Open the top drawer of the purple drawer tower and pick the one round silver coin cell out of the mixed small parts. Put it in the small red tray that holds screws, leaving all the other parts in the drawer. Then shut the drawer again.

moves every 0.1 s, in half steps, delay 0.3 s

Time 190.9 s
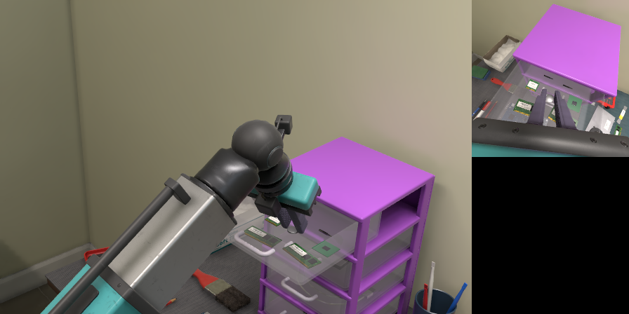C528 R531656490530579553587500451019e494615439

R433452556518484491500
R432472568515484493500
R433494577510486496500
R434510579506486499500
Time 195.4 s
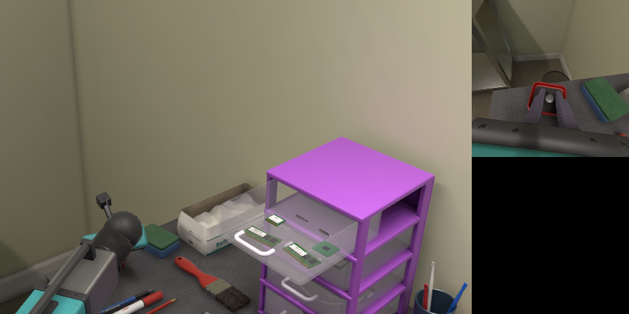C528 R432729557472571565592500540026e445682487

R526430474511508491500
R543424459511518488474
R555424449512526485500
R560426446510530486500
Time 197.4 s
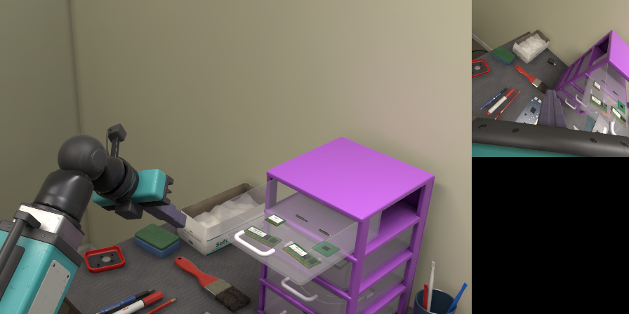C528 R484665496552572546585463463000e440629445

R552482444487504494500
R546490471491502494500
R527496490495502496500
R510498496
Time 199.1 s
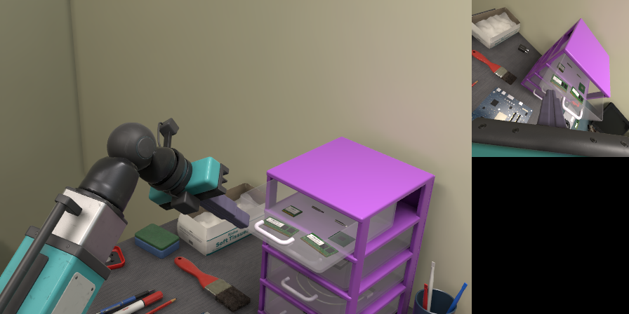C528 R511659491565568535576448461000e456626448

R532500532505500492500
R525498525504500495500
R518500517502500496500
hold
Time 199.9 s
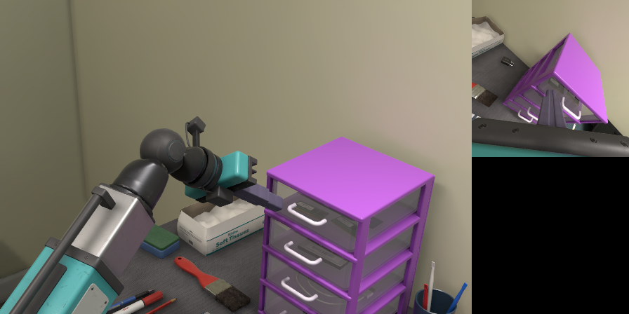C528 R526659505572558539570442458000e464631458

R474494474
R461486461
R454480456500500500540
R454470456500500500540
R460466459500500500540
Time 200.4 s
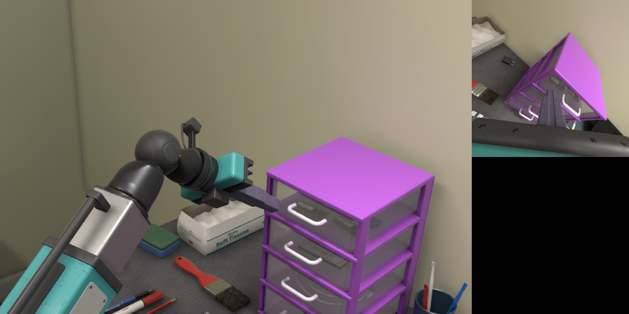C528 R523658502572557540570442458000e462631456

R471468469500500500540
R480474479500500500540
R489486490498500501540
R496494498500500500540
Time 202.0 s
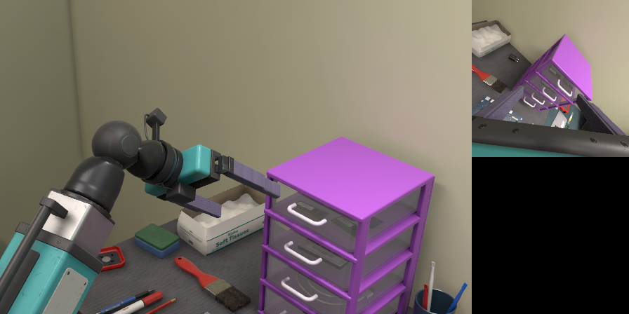C528 R511649490571557540570442458128e451624444

hold
hold
hold
hold
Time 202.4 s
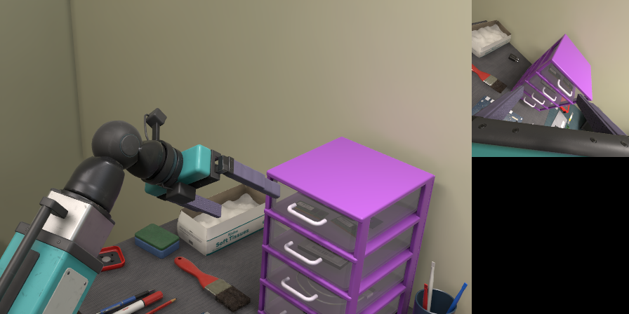C528 R511649490571557540570442458128e451624444

done
